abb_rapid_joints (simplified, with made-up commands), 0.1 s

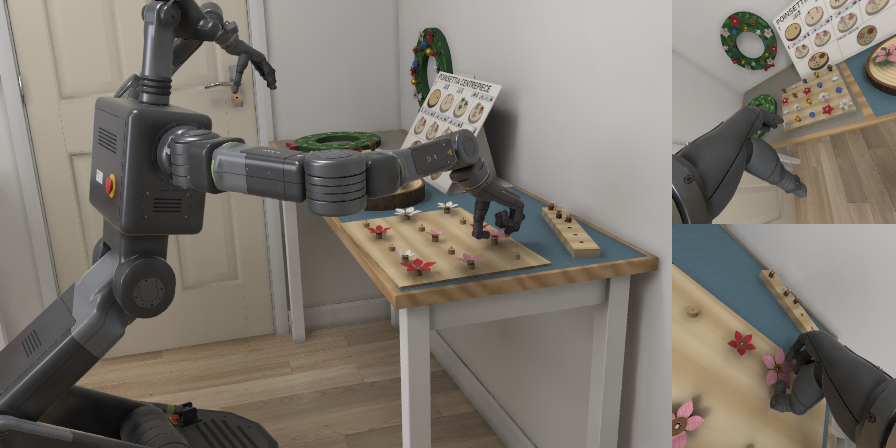R joints 101 74 -90 90 70 -57 34, 583 -475 21, 0 0 -100, 98 -21 0, 20, tips 17 23 106, 17 71 108, 6 44 68, -9 41 61, -22 40 55. L joints 117 73 -62 102 85 -98 28, 477 394 265, 0 0 -100, -100 0 0, 96, tips 15 12 123, 21 -106 124, 4 -106 125, -13 -107 122, -28 -104 102. Torso joints 155. Base. Camera -377 -1479 501, 48 82 -30, 85 -52 -5
T_ROB_R: MoveAbsJ [100.7,73.8,-89.5,89.7,70.2,-57.0,33.7], v10, fine, tool0;
T_ROB_R: g_MoveTo 19.9;
T_ROB_R: Set_thumb [16.6,22.5,106.4];
T_ROB_R: Set_index [16.7,71.3,107.5];
T_ROB_R: Set_middle [6.2,43.5,67.5];
T_ROB_R: Set_ring [-9.5,40.7,60.5];
T_ROB_R: Set_little [-21.5,40.0,54.7];
T_ROB_L: MoveAbsJ [117.1,72.5,-62.0,102.1,85.2,-98.3,27.7], v10, fine, tool0;
T_ROB_L: g_MoveTo 96.0;
T_ROB_L: Set_thumb [15.1,12.0,123.1];
T_ROB_L: Set_index [21.1,-105.7,124.2];
T_ROB_L: Set_middle [4.0,-106.2,125.3];
T_ROB_L: Set_ring [-12.5,-106.9,121.5];
T_ROB_L: Set_little [-28.1,-104.4,102.2];
Set_torso [155.3];
Set_base [0.0,0.0,0.0];

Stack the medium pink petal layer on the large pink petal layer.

T_ROB_R: MoveAbsJ [101.7,73.8,-88.6,89.6,71.0,-58.7,32.8], v80, fine, tool0;
T_ROB_R: g_MoveTo 17.1;
T_ROB_R: Set_thumb [16.2,24.8,105.5];
T_ROB_R: Set_index [16.7,70.0,106.7];
T_ROB_R: Set_middle [6.2,43.5,67.4];
T_ROB_R: Set_ring [-9.5,40.9,60.6];
T_ROB_R: Set_little [-20.8,40.0,54.9];
Set_base [0.1,0.0,0.0];
